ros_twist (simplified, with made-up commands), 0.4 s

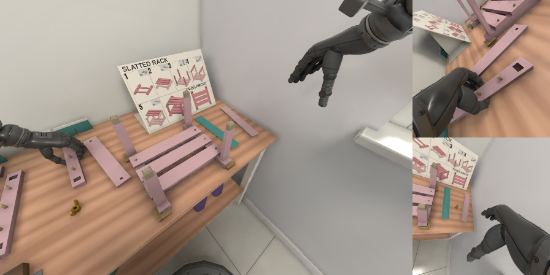R 467 -327 1088, 0 0 -100, 100 0 0, 96, tips 15 -12 123, 21 106 124, 4 106 125, -13 107 122, -28 104 102. L 578 411 794, 0 0 -100, -46 89 0, 30, tips 16 -25 124, 21 -70 125, 4 -70 125, -13 -69 122, -27 -67 109. Base. Camera 164 -15 1262, 69 -14 -71, -17 -99 3

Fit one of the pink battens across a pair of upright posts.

right_twist: {linear: {x: 0.000, y: 0.000, z: 0.000}, angular: {x: 0.00, y: 0.00, z: 0.00}}
right_gripper: {position: 0.096}
right_thumb: {thumb_x: 0.000, thumb_y: 0.000, thumb_z: 0.000}
right_index: {index_x: 0.000, index_y: 0.000, index_z: 0.000}
right_middle: {middle_x: 0.000, middle_y: 0.000, middle_z: 0.000}
right_ring: {ring_x: 0.000, ring_y: 0.000, ring_z: 0.000}
right_little: {little_x: 0.000, little_y: 0.000, little_z: 0.000}
left_twist: {linear: {x: -0.016, y: -0.012, z: 0.036}, angular: {x: 0.00, y: 0.00, z: 0.00}}
left_gripper: {position: 0.015}
left_thumb: {thumb_x: 0.000, thumb_y: 0.000, thumb_z: 0.000}
left_index: {index_x: 0.000, index_y: 0.000, index_z: 0.000}
left_middle: {middle_x: 0.000, middle_y: 0.000, middle_z: 0.000}
left_ring: {ring_x: 0.000, ring_y: 0.000, ring_z: 0.000}
left_little: {little_x: 0.000, little_y: 0.000, little_z: 0.000}
cmd_vel: {linear: {x: 0.000, y: 0.000}, angular: {z: 0.000}}
